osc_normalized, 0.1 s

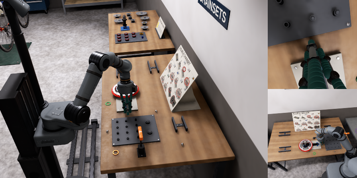R 459 172 24, -1 -24 -97, -86 -49 13, 22. Base. Camera 449 -1100 1070, 4 82 -57, 100 -8 -5

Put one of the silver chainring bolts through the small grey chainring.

[0.000, 0.004, 0.000, 0.034, -0.005, 0.000, 0.65, 0.000, 0.000, 0.000]
